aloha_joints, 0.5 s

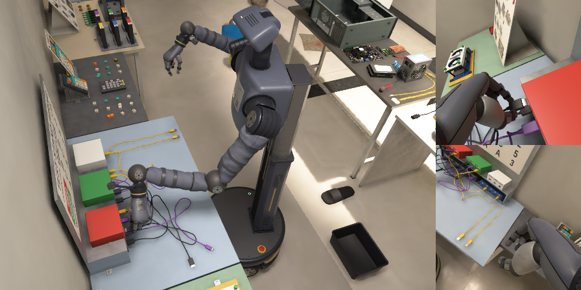R joints -23 53 41 121 87 -84 -13, 366 -397 289, -7 18 -98, 90 43 1, 12, tips 15 27 125, 15 66 126, 6 43 74, -10 40 66, -21 39 59. L joints 25 6 -2 83 -36 -103 103, 563 377 129, 27 10 -96, 31 -95 -1, 6, tips 14 -32 125, 18 -60 127, 7 -45 63, -10 -43 56, -22 -42 51. Torso joints 820. Base. Camera 391 1131 1423, -12 -66 -74, -99 12 5
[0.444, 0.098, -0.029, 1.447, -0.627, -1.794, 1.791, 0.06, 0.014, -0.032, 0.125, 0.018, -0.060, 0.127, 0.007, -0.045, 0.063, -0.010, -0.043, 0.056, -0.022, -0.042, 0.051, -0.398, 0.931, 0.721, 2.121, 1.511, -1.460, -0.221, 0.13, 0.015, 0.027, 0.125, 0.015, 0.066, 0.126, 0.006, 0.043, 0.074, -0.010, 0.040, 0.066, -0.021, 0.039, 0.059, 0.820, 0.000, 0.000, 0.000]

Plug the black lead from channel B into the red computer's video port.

[0.470, 0.099, -0.026, 1.403, -0.625, -1.776, 1.797, 0.00, 0.018, -0.052, 0.118, 0.019, -0.040, 0.118, 0.007, -0.044, 0.063, -0.010, -0.043, 0.056, -0.021, -0.042, 0.051, -0.394, 0.936, 0.713, 2.118, 1.510, -1.457, -0.218, 0.13, 0.015, 0.027, 0.125, 0.014, 0.067, 0.126, 0.006, 0.044, 0.074, -0.010, 0.040, 0.066, -0.021, 0.039, 0.059, 0.820, 0.000, 0.000, 0.000]
